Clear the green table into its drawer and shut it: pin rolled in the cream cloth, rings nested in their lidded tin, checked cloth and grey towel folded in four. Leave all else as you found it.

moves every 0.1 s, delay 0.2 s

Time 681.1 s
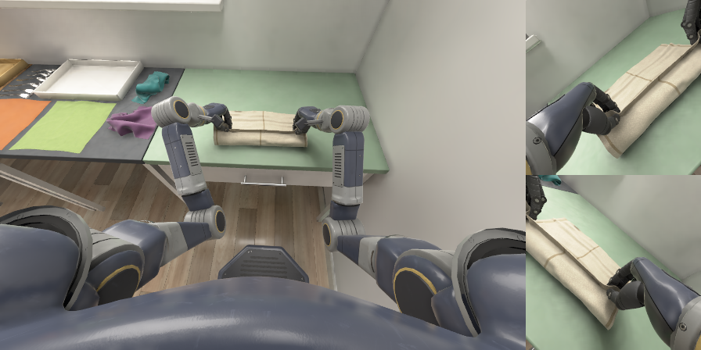C560 R533620365482597515477481595000t516544622i522555625m504553624r488550622l473552610e555624274 L468620369519597513465519408000t515456622i521444626m504445624r488449622l472447610e461622281 E503560

R500500502 L500500502
R500500502 L500500502
R500500502 L500500502
R500500502 L500500502
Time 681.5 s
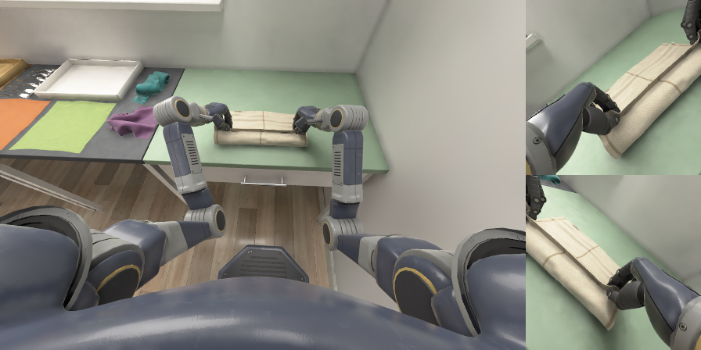C560 R533621367482597515477481595000t516544622i522555625m504553624r488550622l473552610e555624274 L468621370519597513465519408000t515456622i521444626m504445624r488449622l472447610e461622282 E503560

R500500502 L500500502
R500500502 L500500502
R500500502 L500500502
R500500502 L500500502
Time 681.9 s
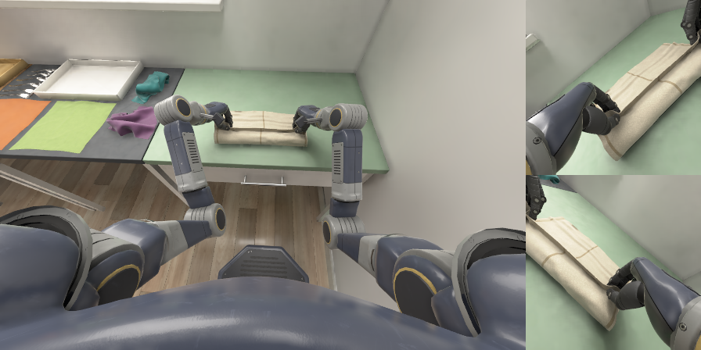C560 R533621368482597515477481595000t516544622i522555625m504553624r488550622l473552610e555623275 L468621372519597513465519408000t515456622i521444626m504445624r488449622l472447610e461622282 E503560

R500500502 L500500502
R500500502 L500500502
R500500502 L500500502
R500500502 L500499502
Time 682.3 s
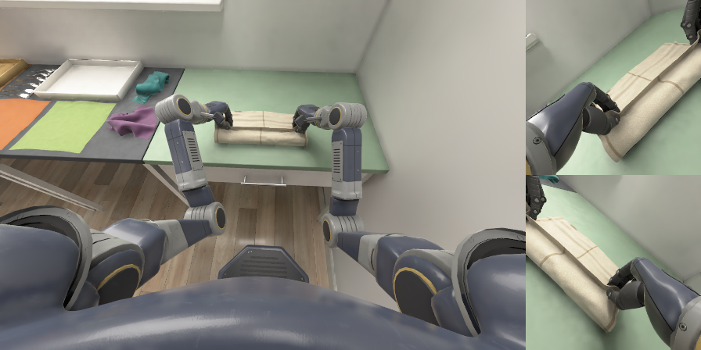C560 R533621369482597515477481595000t516544622i522555625m504553624r488550622l473552610e555623276 L468621373519597513465519408000t515456622i521444626m504445624r488449622l472447610e461621283 E503560

L500499501
hold
hold
hold
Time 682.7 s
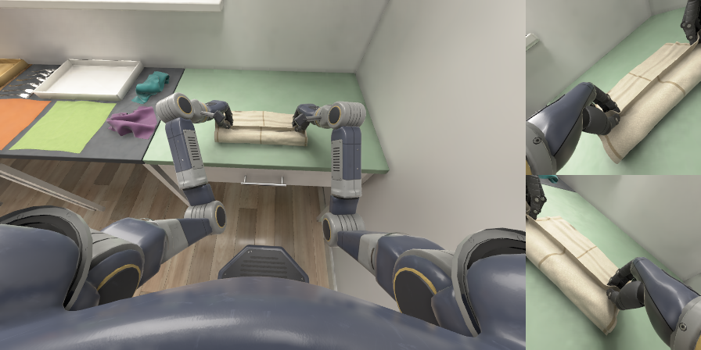C560 R533622370482597515477481595000t516544622i522555625m504553624r488550622l473552610e555623276 L468621374519597513465519408000t515456622i521444626m504445624r488449622l472447610e461621284 E503560

hold
hold
hold
hold
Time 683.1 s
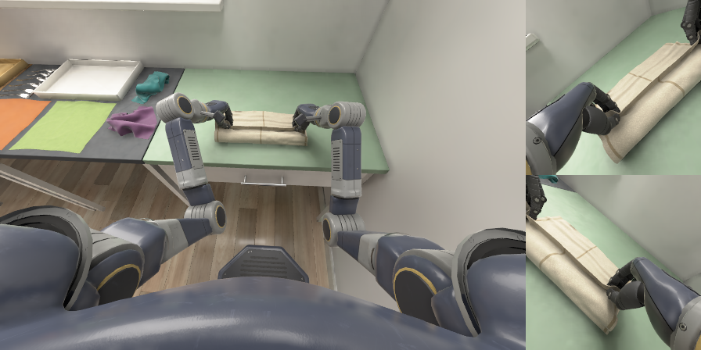C560 R533621370482597515477481595000t516544622i522555625m504553624r488550622l473552610e555623276 L468621374519597513465519408000t515456622i521444626m504445624r488449622l472447610e461621284 E503560

hold
hold
hold
hold
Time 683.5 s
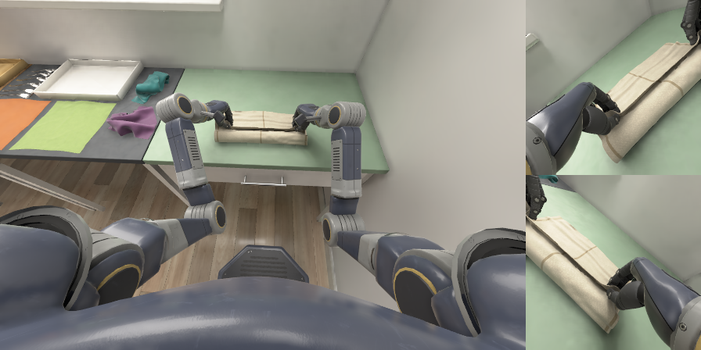C560 R533622370482597515477481595000t516544622i522555625m504553624r488550622l473552610e555623276 L468621374519597513465519408000t515456622i521444626m504445624r488449622l472447610e461621284 E503560

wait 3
L501499500t502489496
L501499501t501496498i500506497m500500501r500497500l500497500
L501499502t500506501i500500499m500497501r500492500l500494500
L501499502t500510502i500496499m500495501r500491500l500494500
L501499502t500514503i500493500m500493501r500491500l500492500
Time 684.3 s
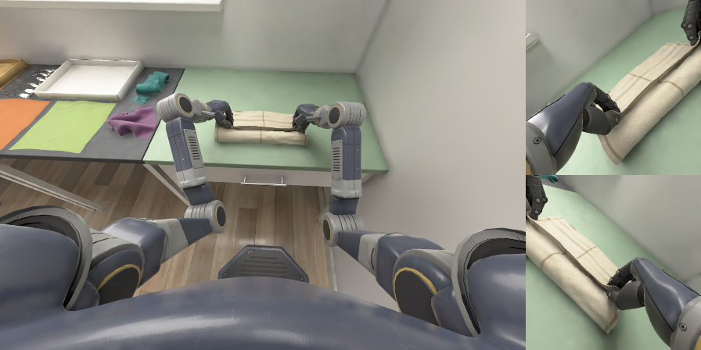C560 R533622370482597515477481595000t516544622i522555625m504553624r488550622l473552610e555623276 L469621374519597513465519408000t515456622i521443626m504444624r488447622l472445610e461621284 E503560

L501499502t500509502m500496501r500495500l500494500
L501498502t500507500i500494500m500495500r500494500l500492500
L501498502t500503500i500497500r500497500l500495500
L501499502t500505500i500495500m500494500r500494500l500494500
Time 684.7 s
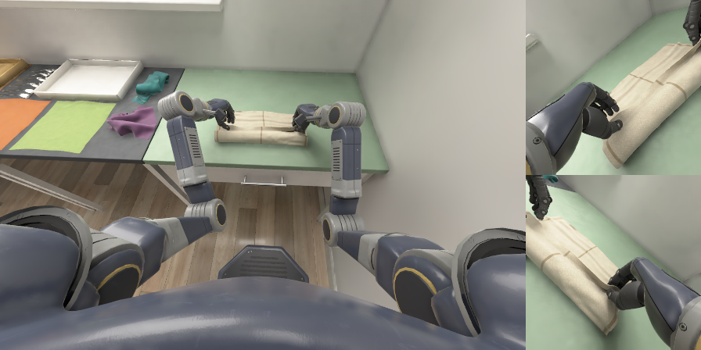C560 R533622370482597515477481595000t516544622i522555625m504553624r488550622l473552610e555623276 L469621376519597513465519408018t515470625i521436625m504437625r488437622l472435610e462620285 E503560

L501499502i500497500m500496500r500497500
L501498502t500506500i500495500m500494500r500494500l500494500
L501498502t500503500i500497500m500497500r500497500l500497500
L500494501t500504500i500496500m500497500r500496500l500497500e505496505
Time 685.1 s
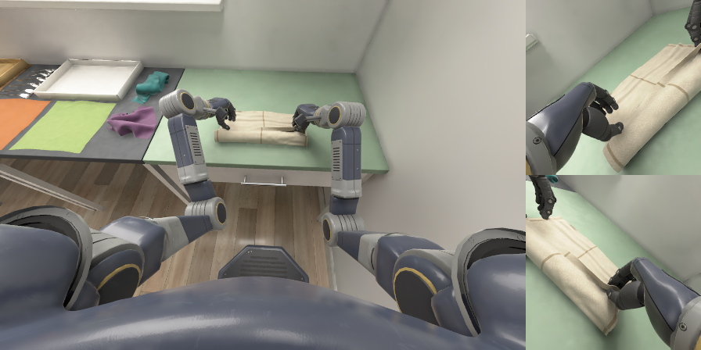C560 R533622370482597515477481595000t516544622i522555625m504553624r488550622l473552610e555623276 L470621377519597513465519408028t515475625i521432625m504431625r488431622l472429610e462619286 E503560

L500489500t500503500i500497500m500498500r500497500l500497500
L501486499
L501486500t500502500m500498500
L500486500i500499500r500499500
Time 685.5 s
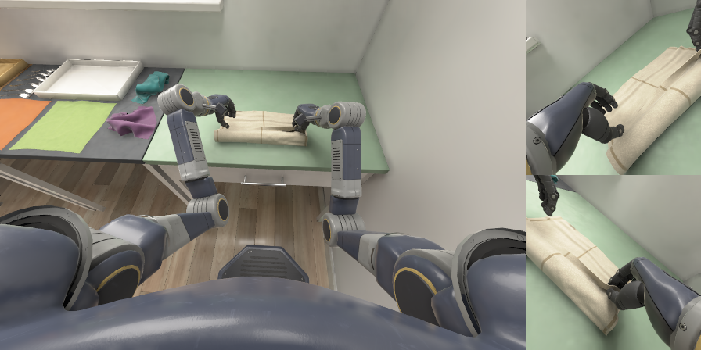C560 R533622370482597515477481595000t516544622i522555625m504553624r488550622l473552610e555623276 L470617378519597513465519408036t515479625i521427625m504428625r488427622l472425610e463618288 E503560

L500486500t500502500i500499500m500498500r500499500l500499500
L500486500i500499500r500499500
L500487499
L500492499
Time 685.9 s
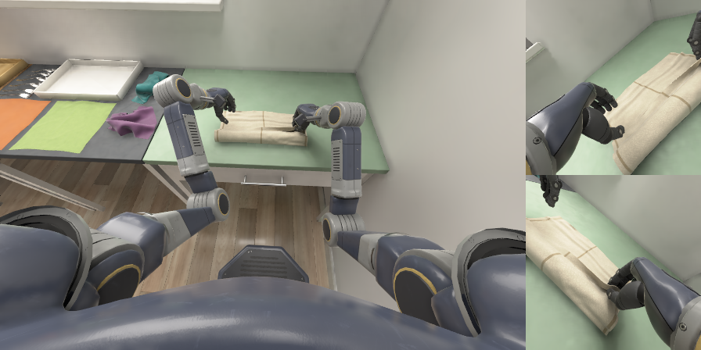C560 R533621370482597515477481595000t516544622i522555625m504553624r488550622l473552610e555623276 L470611378519597513465519408039t515480625i521426625m504426625r487426622l473424610e464615292 E503560

hold
hold
R500499500t501510496i499490496
R500499501t500502499i499496498m500502500r500505500l499505500
R499498502t499492502i499503500m500506502r500508500l498510500 L500499499
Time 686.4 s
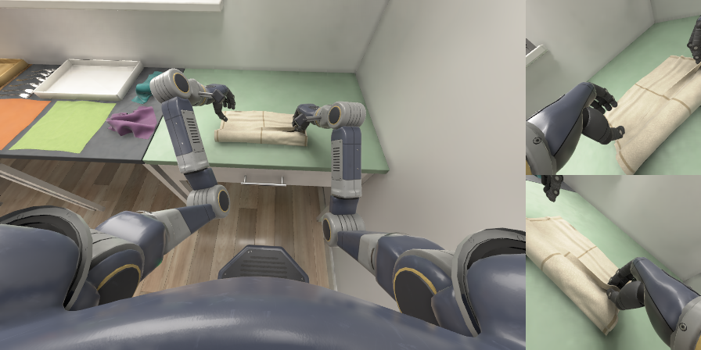C560 R533621370482597515477481595000t516544622i522555625m504553624r488550622l473552610e555623276 L470609378519597513465519408040t515481625i521426625m504425625r487425622l473424610e464614293 E503560

R499498502t499489503i499505500m500507502r500510500l500509500
R499499502t499485502i500508500m500509501r500509500l499509500
R499499502t500492501i500505500m500504500r500505500l501504500
R499499502t500490500i500506500m500506500r500506500l501506500
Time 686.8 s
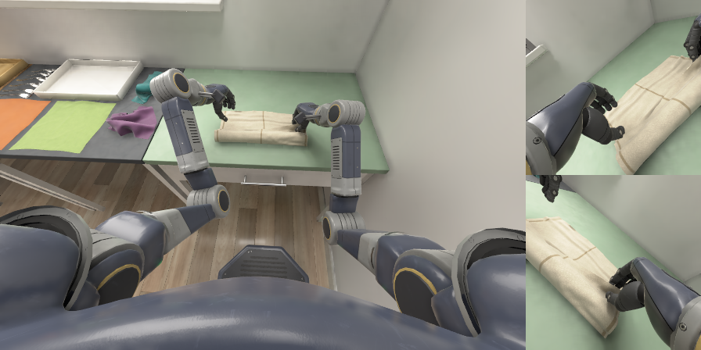C560 R533621371482597515477481595010t515535624i521560625m504560625r488560622l472562610e555622277 L470609378519597513465519408040t515481625i521426625m504425625r487425622l473424610e464614293 E503560

R499499502i500503500m500503500
R499499502t500494500i500505500m500506500r500506500l500506500
R499499502t500496500
R500499502t500494500i500505500m500505500r500506500l500506500
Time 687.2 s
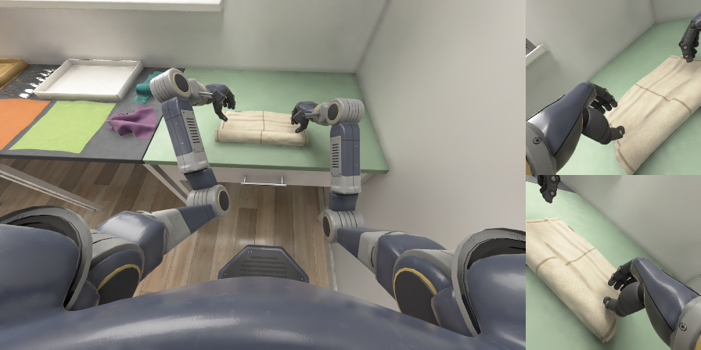C560 R532621373482597515477481595025t515526624i521566625m504566625r488566622l473568610e555622279 L470609378519597513465519408040t515481625i521426625m504425625r487425622l473424610e464614293 E503560

R500498502t500494500i500504500m500504500
R499493501t500494500
R499488500i500503500m500503500r500502500l500502500e504496508
R500486500t500500501i500502500
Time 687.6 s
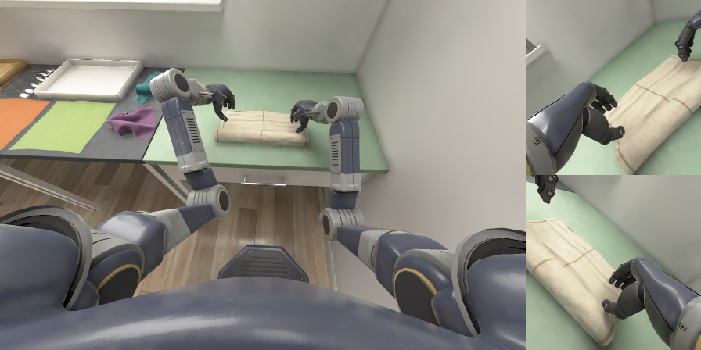C560 R532620374482597515477481595035t515521624i521571625m504571625r488572622l472574610e555621279 L470609378519597513465519408040t515481625i521426625m504425625r487425622l473424610e464614293 E503560

R501486500t500501500i500502500r500502500l500502500
R499486500
R499486500i500501500m500501500r500502500l500502500
R499486500
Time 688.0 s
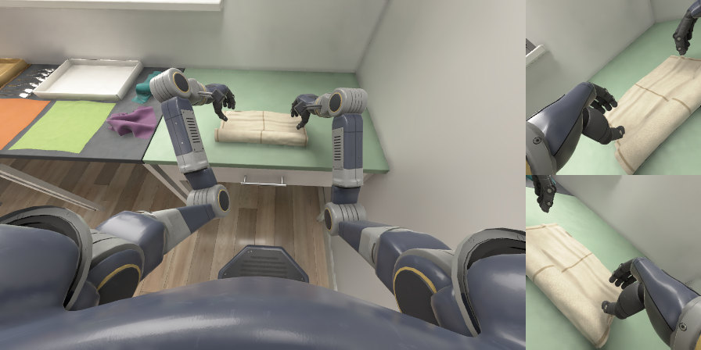C560 R532615374482597515477481595039t515519625i521573625m504573625r488574622l472576610e556619283 L470609378519597513465519408040t515481625i521426625m504425625r487425622l473424610e464614293 E503560

R500488499
R500492499
hold
hold
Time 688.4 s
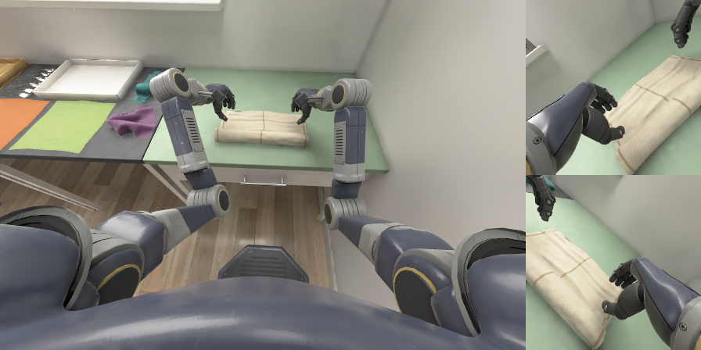C560 R532609374482597515477481595039t515520624i521574625m504574625r488575622l472577610e556617286 L470609378519597513465519408040t515481625i521426625m504425625r487425622l473424610e464614293 E503560

hold
Lt501500500i500499500
Lt516494500i500489500m500496501r500499500
Lt541473492i502468496m500479503r499488501l499496499
Lt551452477i504449486m500445495r498471500l495485497
Lt536438461i505446475m500432479r496443485l490467487
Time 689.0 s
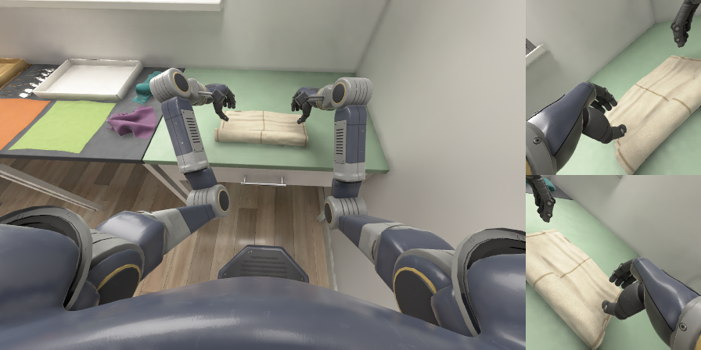C560 R532609375482597515477481595039t515520624i521574625m504574625r488575622l472577610e556617286 L470609378519597513465519408042t524478625i521419625m504423626r487425622l473423610e464614293 E503560

Lt504440456i503468481m500448475r496448480l490465483
Lt488460470i501487489r497464478l494475484
Lt486480485i500496496m500491491
Lt492494497i501494494r500493493l498493493
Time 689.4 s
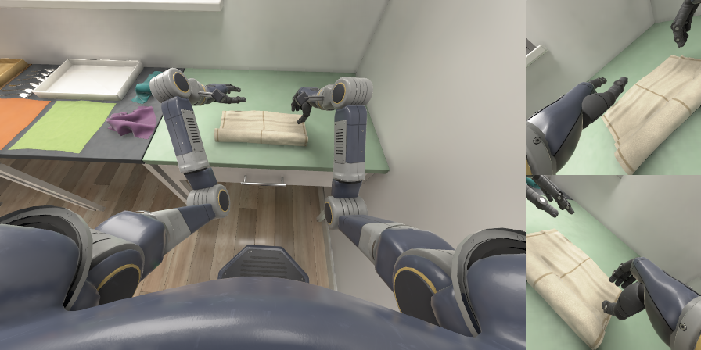C560 R532609375482597515477481595039t515520624i521574625m504574625r488575622l472577610e556617286 L470609378519597513465519408036t569408582i526363604m504352607r483365607l462388596e464614293 E503560

R502499500 L502500497500499500500t495498500l498495494
R515499503500497498500 L512505488503496500500i500497496
R529500505501495497500 L522510479507494502500i500498497
R536500506502494496500 L527512473509492503500
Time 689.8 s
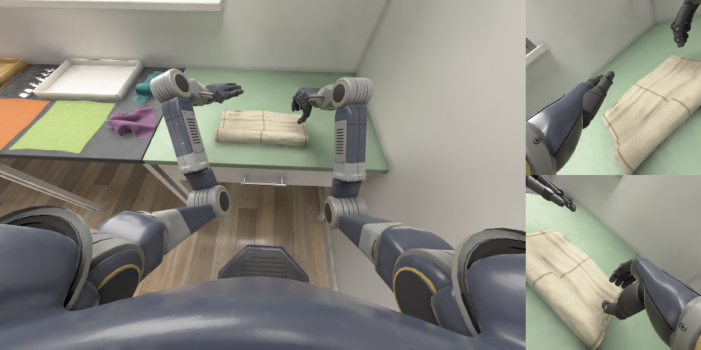C560 R535609375483597514475482595039t515520624i521574625m504574625r488575622l472577610e557616287 L472610376519597515468520407029t556396574i527357597m504346602r483355597l460378586e465616289 E503560

R536500506501494496500 L528512472509491502500i500499498
R535500507501494496500 L527513473509492502500i500498497
R535500508501495496500 L526513475508492502500
R534501507501495496500 L524513476508492502500i501498497
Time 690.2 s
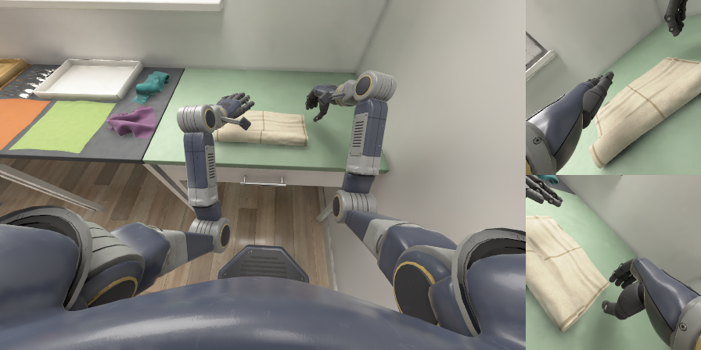C560 R550610379487598515465482592039t515520624i521574625m504574625r488575622l472577610e563613290 L483615366513595530479532408028t555396574i526359600m504346602r483355597l460378585e463627269 E503560

R531501506502494496500 L522513477508492502500
R526504506501494497500 L519512480507494501500
R521506505501495498500 L516512483505497500500
R515509504501495498500 L512514486503497500500
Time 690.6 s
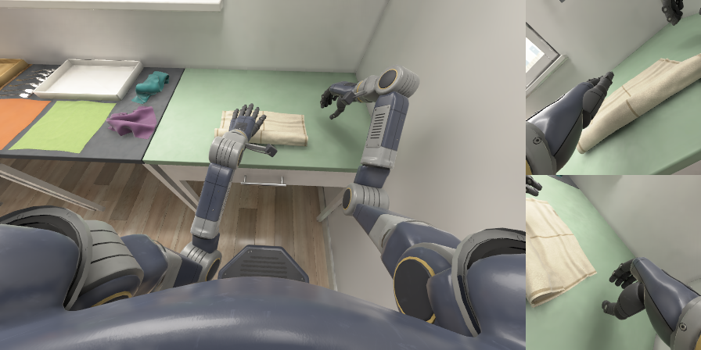C560 R564611382491598515456483588039t515520624i521574625m504574625r488575622l472577610e569610292 L493621357506591542488543410028t555396574i527359600m504346602r483355597l460378585e456630255 E503560

R509512503500495499500 L510514487503497500500
R506513503500495500500 L508514488503497500500
R504513502500495500500 L508514488502497500500
R504514502500495500500 L508514488502497499500
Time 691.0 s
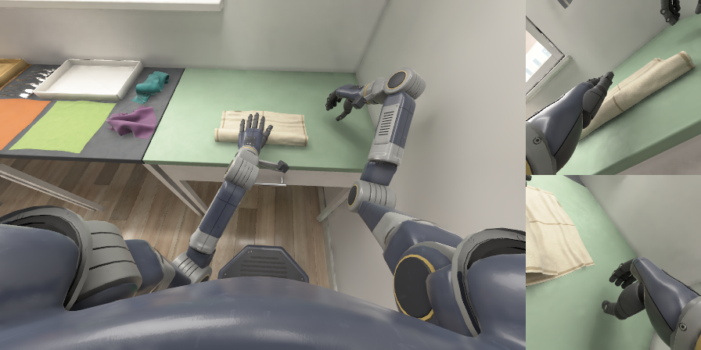C560 R569615383491599515450483585039t515520624i521574625m504574625r488575622l472577610e571609292 L497626352505588546491547412028t555396574i527359600m504346602r483355597l460378585e452631250 E503560

R503513502501495500500 L508513489503498499500
R502507501 L505508493502499500500
R500502499500499500500
hold
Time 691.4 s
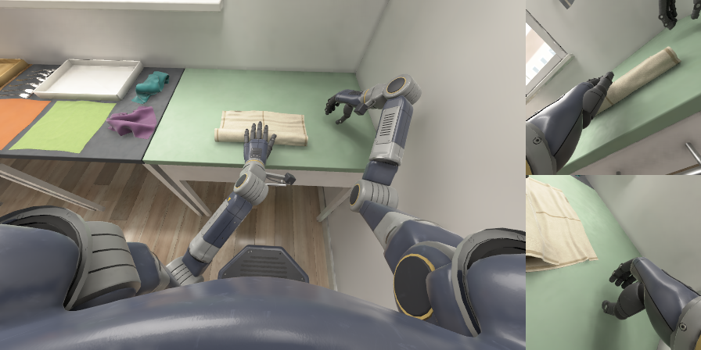C560 R570621385490598515444482581039t515520624i521574625m504574625r488575622l472577610e572609292 L501632347504586550495550414028t555396574i527359600m504346602r483355597l460378585e446631246 E503560

L499500499
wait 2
R499498499
L499500499
hold
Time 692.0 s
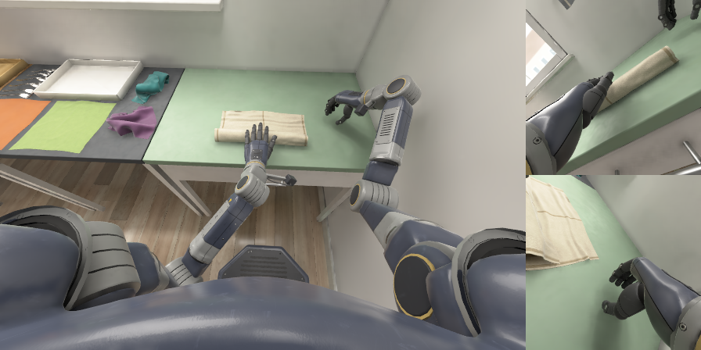C560 R570621385490598514444483581039t515520624i521574625m504574625r488575622l472577610e572609292 L501632347503587550495550414028t555396574i527359600m504346602r483355597l460378585e446631246 E503560

R499499499
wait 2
L499502501
L499505503500499500500
L499507504
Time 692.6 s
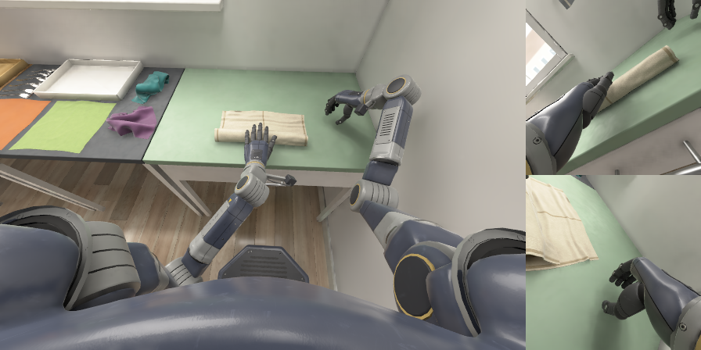C560 R570621385490598514444483581039t515520624i521574625m504574625r488575622l472577610e572608292 L501633347503587550495550414028t555396574i527359600m504346602r483355597l460378585e446631246 E503560

L500506504
L499504502
L499501500
hold
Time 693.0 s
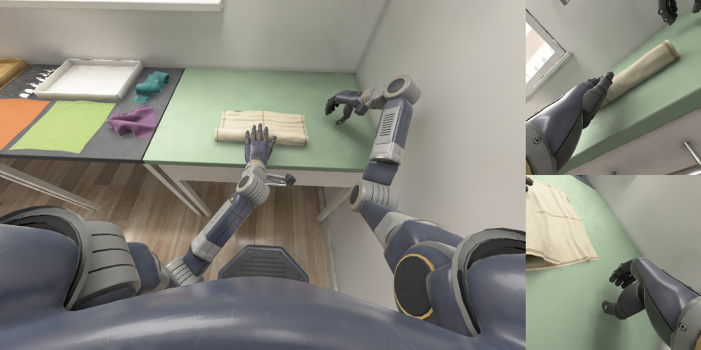C560 R570621385490598514444483581039t515520624i521574625m504574625r488575622l472577610e572608292 L501635349503587550496550413028t555396574i527359600m504346602r483355597l460378585e447631246 E503560

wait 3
L500501499
L500502499
L499503499
L499503499
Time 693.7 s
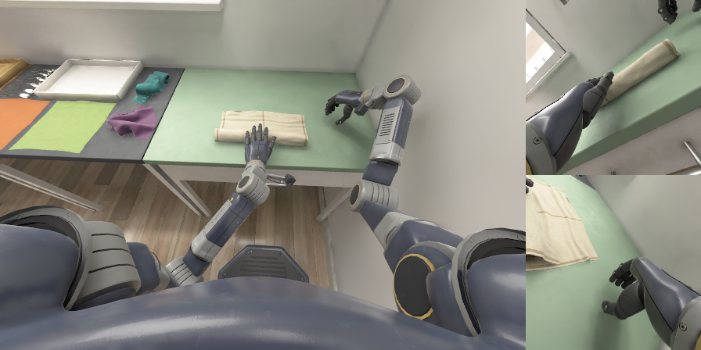C560 R570621385490598514444483581039t515520624i521574625m504574625r488575622l472577610e572609292 L501636349503587550496550413028t555396574i527359600m504346602r483355597l460378585e447631246 E503560

L499503499
L500503499
L500503500i500497496
L500504500i500497496
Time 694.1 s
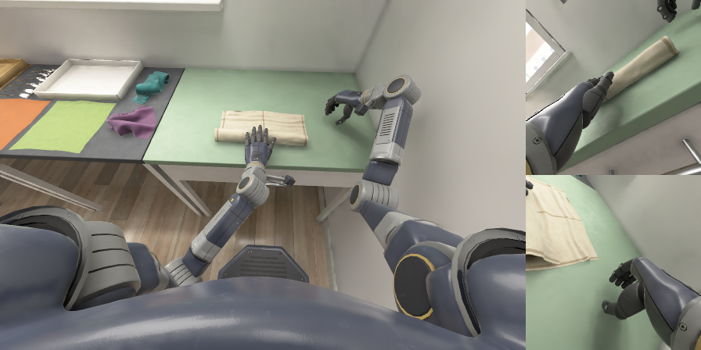C560 R570621385490598514444483581039t515520624i521574625m504574625r488575622l472577610e572608292 L500637349503587550496550414028t555396574i527358599m504346602r483355597l460378585e446631246 E503560

L499504499i500497496
L499504499i501498496
L499504499i501498496
L499505499499500501500i501498496
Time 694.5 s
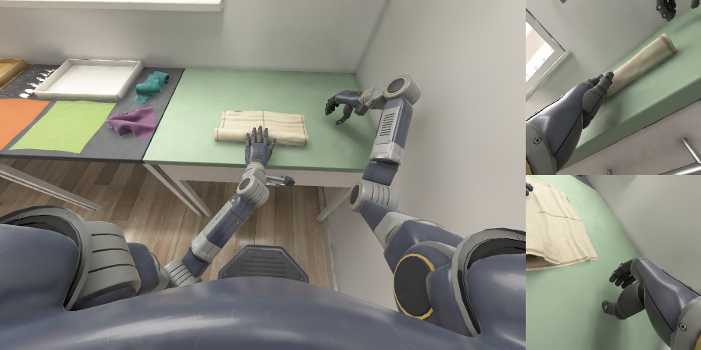C560 R570621385490598514444483581039t515520624i521574625m504574625r488575622l472577610e572608293 L501638349503586550496551414030t555396574i526355596m504346602r483354597l460378585e446631245 E503560

L499505499i501499496
L500505499i501499496r499502502
L500499499500500500500r499503503
Li500501500m501502502r499504505
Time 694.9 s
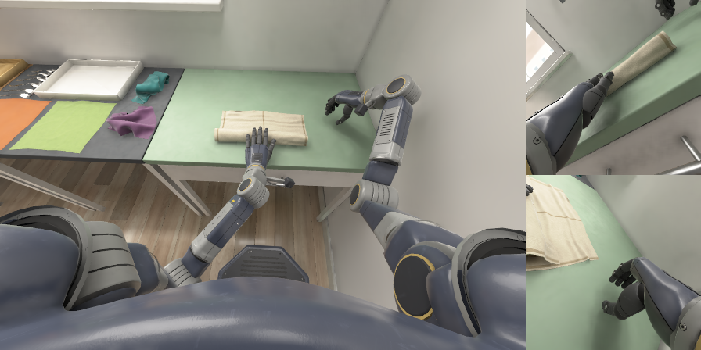C560 R570621385490598514444483581039t515520624i521574625m504574625r488575622l472577610e572609293 L501639349502586551495551414032t555396574i527354592m504345600r483352594l460378585e445631245 E503560

Li499503505r500504504
Li499503506r500504504
hold
L499500500
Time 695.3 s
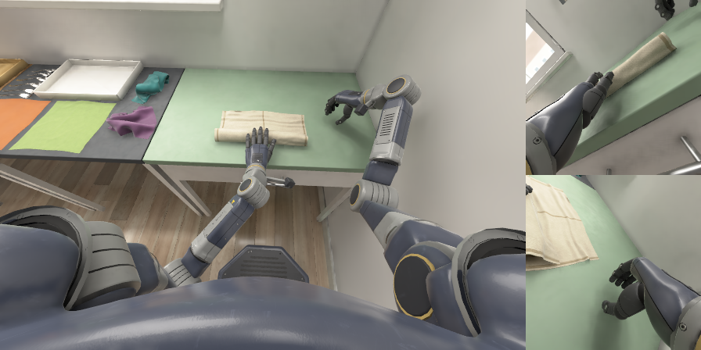C560 R570621385490598514444483581039t515520624i521574625m504574625r488575622l472577610e572608293 L501639349502586551495551414030t555396574i527355594m505347602r482354596l460378585e445631245 E503560

Li500502502r501503504
L499501502498500500500i500502502r501503504
L499501505i500502502
L500502508i500502503
L500502509
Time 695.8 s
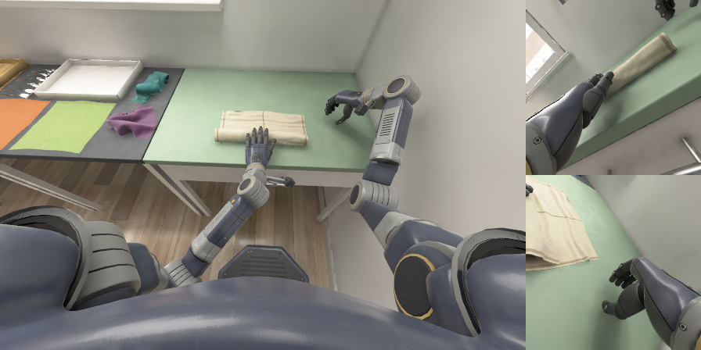C560 R570621385490598514444483581039t515520624i521574625m504574625r488575622l472577610e572608293 L501639350502586550495550414029t555396574i527356595m505347602r482355597l460378585e447631246 E503560

L500502509
L500502508
L499502508i500502502
L499502509
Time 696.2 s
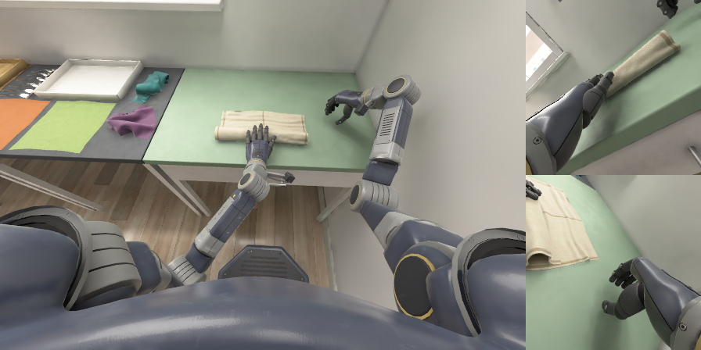C560 R570621385490598514444483581039t515520624i521574625m504574625r488575622l472577610e572608293 L501639354502586550495550414029t555396574i527356597m505347602r482356598l460377584e449631248 E503560

L499502510l501501502
L500502509
L500502509r500501501
L499502509i499500500r499500500l500503504
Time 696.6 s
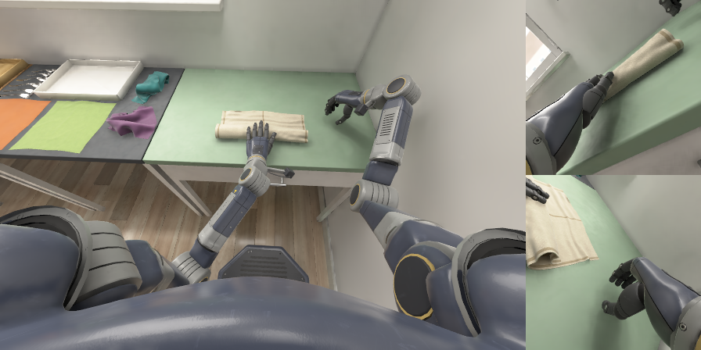C560 R570621385490598514444483581039t515520624i521574625m504574625r488575622l472577610e572608293 L501639358502586550495550414028t555396574i527358598m505347602r483357599l460376583e451631250 E503560

L499502509i500499499r499499499
L499502509r500498498l500503504
L499503509t500501502i500499499
L499503509
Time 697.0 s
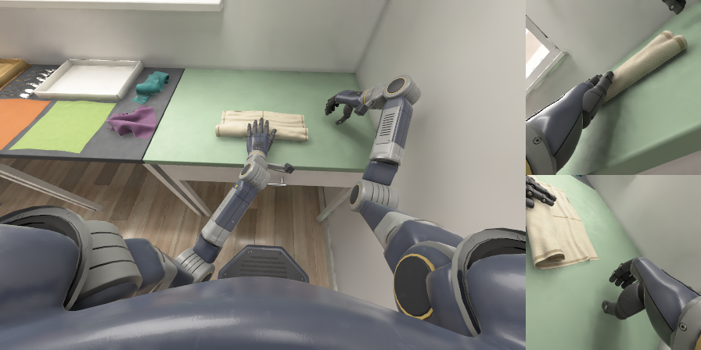C560 R570621385490598514444483581039t515520624i521574625m504574625r488575622l472577610e572609293 L501639362502586550495551414028t555395573i527357598m505347602r482357599l460376585e454631253 E503560

L499503509
L499504510t500502503
L498504510
L498504509t500502504
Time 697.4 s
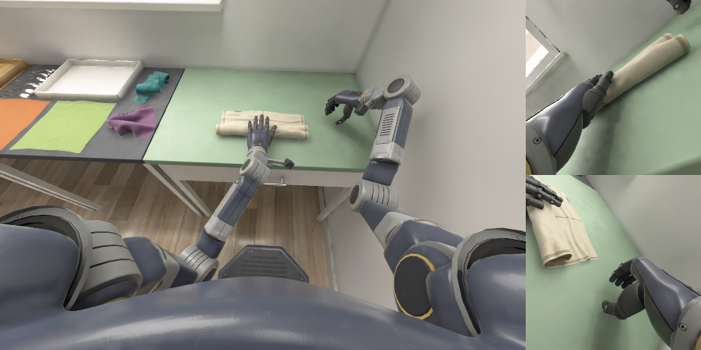C560 R570621385490598514444483581039t515520624i521574625m504574625r488575622l472577610e572608293 L502638366503586551495551414028t556395573i527357597m505347602r483355598l460378586e456630255 E503560

L499504509l500501500
L499504509t500502505
L498504507l500499498
Lt501503504l500498498
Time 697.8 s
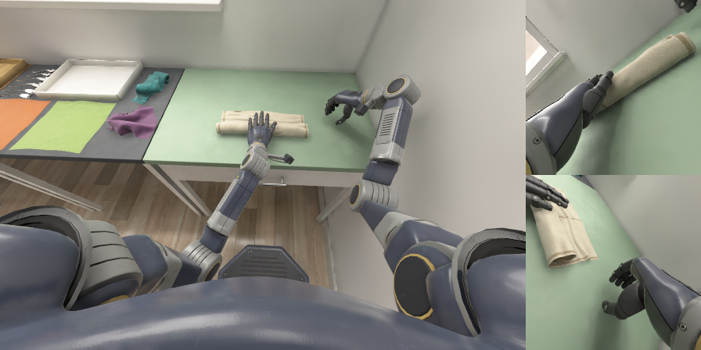C560 R570621385490598514444483581039t515520624i521574625m504574625r488575622l472577610e572608293 L502638370504586551495551414028t556395573i527357597m505347602r483355598l460379587e458630257 E503560

Lt499502504
Lt501503504
Lt501503504
Lt500503504
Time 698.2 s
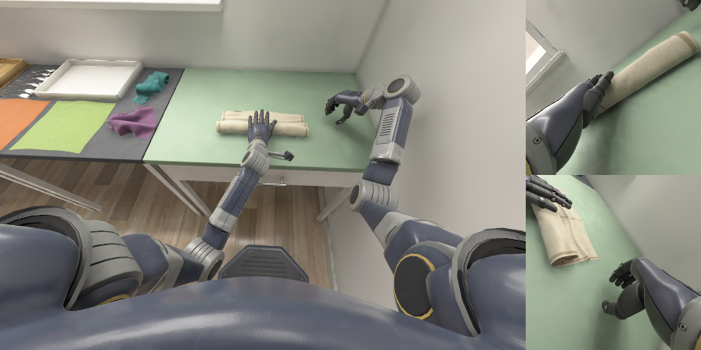C560 R570621385490598514444483581039t515520624i521574625m504574625r488575622l472577610e572609293 L502638372504586551496551414029t556396574i527357597m505347602r483355598l460377585e459629259 E503560

hold
Lt499502504
Lt501503504
L498505502t500502504
L498505506t499502504
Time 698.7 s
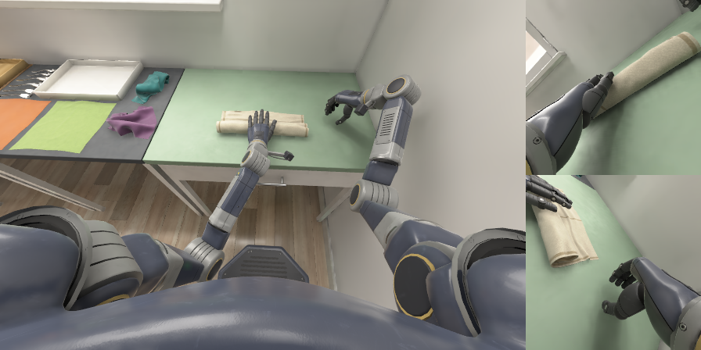C560 R570621385490598514444483581039t515520624i521574625m504574625r488575622l472577610e572609293 L502637372504586551496551414029t556396574i527357597m505347602r483355598l460377585e459629259 E503560

L498504509
L498504509
L498504509
L498504509
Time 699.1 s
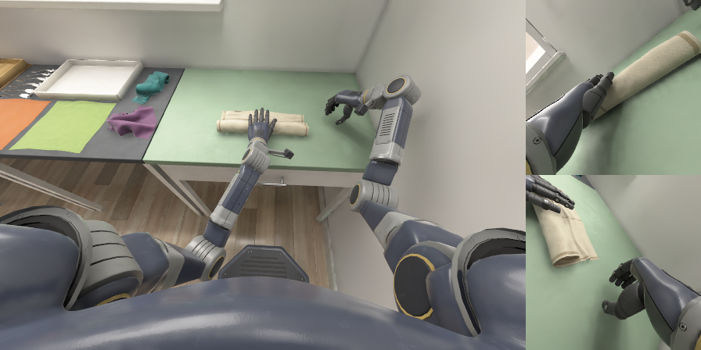C560 R570621385490598514444483581039t515520624i521574625m504574625r488575622l472577610e572608293 L502637375504586550496551414029t555396575i527357597m505347602r483355598l460377585e461629261 E503560

L498504509
L498504509t500501502
L498504509
L498503509t500501501
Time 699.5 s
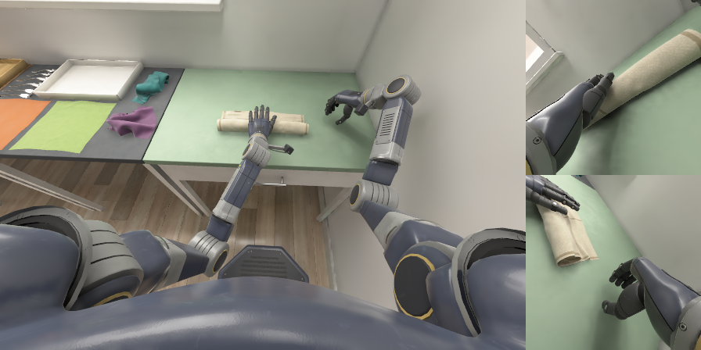C560 R570621385490598514444483581039t515520624i521574625m504574625r488575622l472577610e572608293 L502637379503586550495550414030t555397576i527357597m505347602r483355598l460377585e463628264 E503560

L498503509
L498503509t500500501
L499503509
L499503509
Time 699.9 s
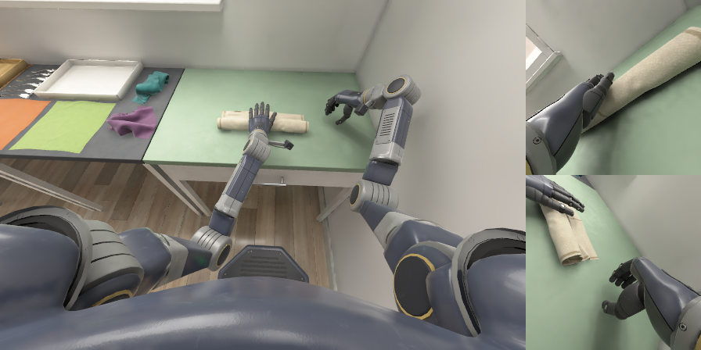C560 R570621385490598514444483581039t515520624i521574625m504574625r488575622l472577610e572609293 L502637383503587550495550413030t555397576i527357597m505347602r483355598l460377585e465627267 E503560

L499503509t501500500
L499502509
L498502509
L498502509
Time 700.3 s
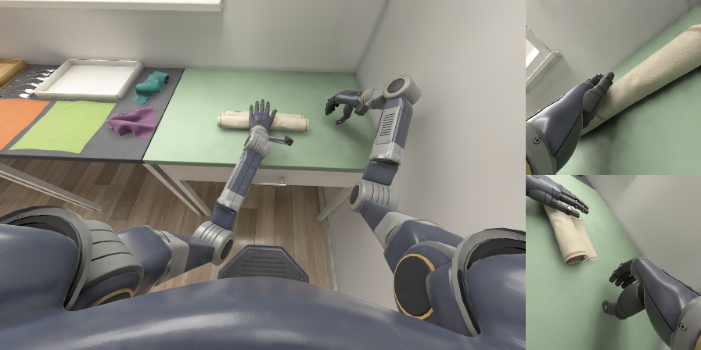C560 R570621385490598514444483581039t515520624i521574625m504574625r488575622l472577610e572609292 L503637387503587550495550413030t556397575i527357597m505347602r483355598l460377585e467625270 E503560

L498502509t499500500
L498502510t501500500
L499503510t499500500
L500503509
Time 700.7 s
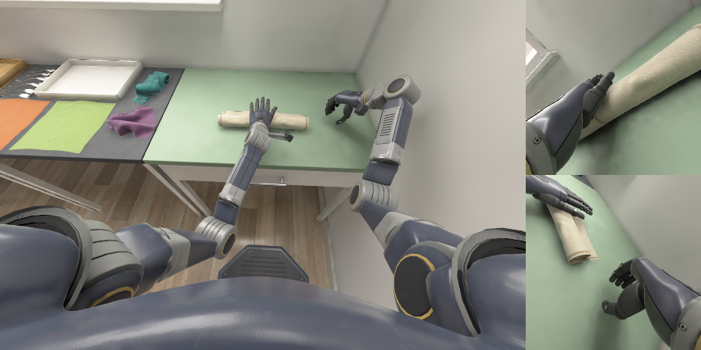C560 R570621385490598514444483581039t515520624i521574625m504574625r488575622l472577610e572609292 L503637391503587550495550413029t556397575i527357597m505347602r483355598l460377585e468624273 E503560

L499503509
L499503509t501500500
L499503509t500499500
L499503508t501500499
